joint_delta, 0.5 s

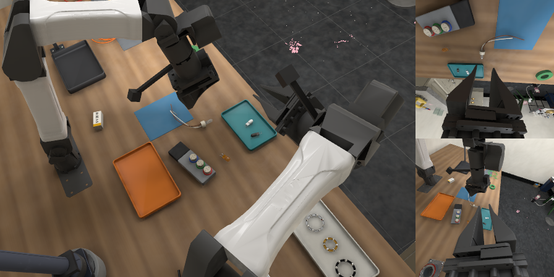R joints 17 38 51 65 24 94, 463 6 287, -10 93 -36, 89 25 39, 18. L joints 14 12 93 62 90 3, 387 213 109, 21 -6 -98, 19 98 -1, 32. Camera 225 -341 796, 18 52 -83, 86 -49 -12

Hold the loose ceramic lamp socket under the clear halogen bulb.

L500500500516500499500
